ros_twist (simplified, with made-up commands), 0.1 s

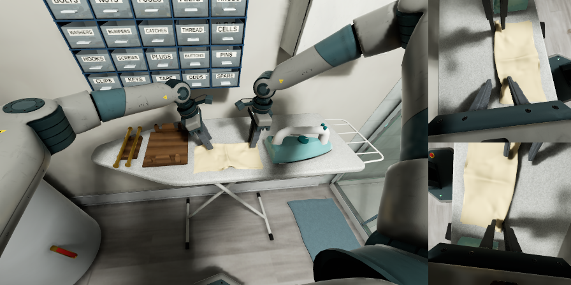R 578 -335 909, 0 3 -100, 98 -19 0, 22. L 631 -161 913, -7 -37 -93, -98 19 0, 46. Base. Camera 135 -27 1423, 68 -21 -71, -30 -95 0

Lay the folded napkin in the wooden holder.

right_twist: {linear: {x: 0.024, y: -0.009, z: 0.092}, angular: {x: 0.00, y: 0.00, z: 0.00}}
right_gripper: {position: 0.022}
left_twist: {linear: {x: -0.031, y: -0.018, z: 0.072}, angular: {x: 0.02, y: 0.10, z: 0.61}}
left_gripper: {position: 0.061}
cmd_vel: {linear: {x: 0.000, y: 0.000}, angular: {z: 0.00}}
